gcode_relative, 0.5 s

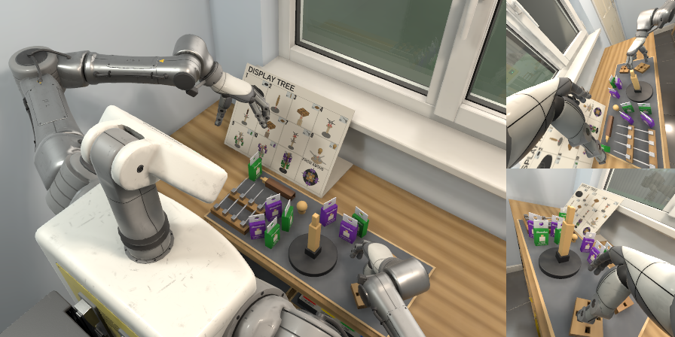R 525 -122 88, -8 28 -96, 80 59 10, 82, tips 11 2 134, 26 100 135, 7 100 135, -11 44 71. L 569 295 354, 0 0 -100, -64 77 0, 104, tips 9 10 133, 25 -112 135, 6 -113 135, -11 -113 131. Base. Camera -141 -380 1192, 51 47 -72, 63 -77 -5

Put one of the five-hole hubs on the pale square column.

T1 G91 G1 X-4.5 Y-30.9 Z-29.8 A-14.4 B-4.4 C10.6 S81.3
